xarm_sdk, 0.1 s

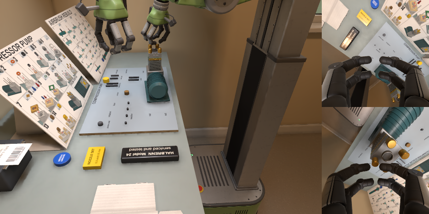R 373 -89 1005, 18 -20 -96, 73 68 0, 17, tips 19 -17 131, 18 16 130, -18 12 129, -18 -11 129. L 491 238 1075, 0 0 -100, 65 -76 0, 15, tips 19 15 131, 18 -16 131, -18 -15 130, -18 15 130. Base. Camera 389 846 1278, -4 -83 -55, -100 5 0
right.set_servo_cartesian([373.3, -89.0, 1005.4, -179.9, 15.6, 132.7])
right.set_gripper_position(117)
right.move_thumb(18.9, -17.4, 130.7)
right.move_index(18.4, 16.0, 130.4)
right.move_middle(-18.4, 11.9, 128.9)
right.move_ring(-18.4, -11.3, 129.4)
left.set_servo_cartesian([491.4, 238.3, 1075.3, -179.9, 0.0, 40.4])
left.set_gripper_position(100)
left.move_thumb(18.6, 15.4, 130.8)
left.move_index(18.4, -15.5, 130.8)
left.move_middle(-18.4, -15.3, 130.4)
left.move_ring(-18.4, 14.8, 130.3)
base.move(0.0, 0.0, 0.0)

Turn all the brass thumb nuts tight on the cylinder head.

right.set_servo_cartesian([376.4, -79.2, 1015.7, -178.6, 13.7, 145.1])
right.set_gripper_position(154)
right.move_thumb(18.9, -18.4, 130.7)
right.move_index(18.4, 19.0, 130.4)
right.move_middle(-18.4, 18.4, 129.7)
right.move_ring(-18.4, -18.8, 130.1)
left.set_servo_cartesian([490.4, 238.1, 1075.7, -180.0, 0.0, 40.4])
left.move_thumb(18.6, 15.2, 130.7)
left.move_index(18.4, -15.6, 131.0)
left.move_middle(-18.4, -14.5, 130.4)
left.move_ring(-18.4, 15.1, 130.5)
base.move(0.1, -0.1, 0.0)
